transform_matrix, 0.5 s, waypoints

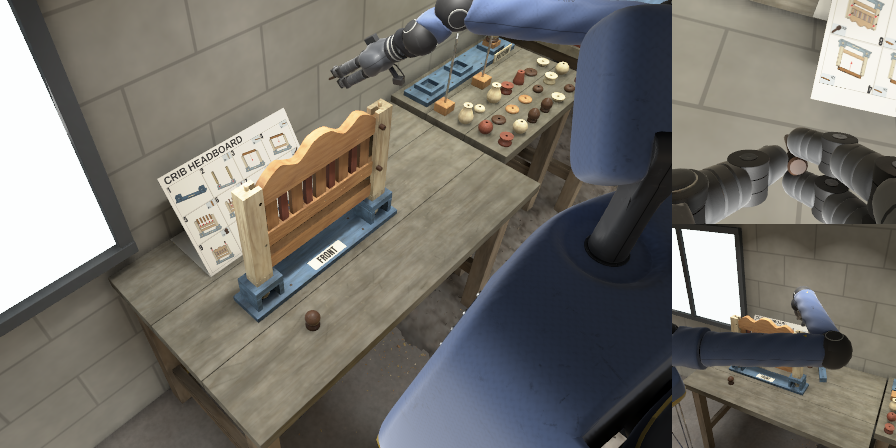R 909 -296 1131, 75 22 -63, -35 94 -8, 0, tips 0 -8 177, 15 12 178, -15 10 178. Base. Camera -76 416 1889, 55 -39 -74, -57 -82 1
matrix: -0.570 -0.345 0.745 0.909 -0.276 0.935 0.222 -0.296 -0.774 -0.079 -0.629 1.131; gripper: 0.000; thumb: 0.000 -0.008 0.177; index: 0.015 0.012 0.178; middle: -0.015 0.010 0.178
base: 0.000 0.000 0.000

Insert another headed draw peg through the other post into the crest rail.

matrix: -0.440 -0.302 0.846 0.892 -0.205 0.951 0.233 -0.282 -0.874 -0.071 -0.480 1.185; thumb: 0.000 -0.005 0.175; index: 0.015 0.009 0.177; middle: -0.015 0.008 0.177
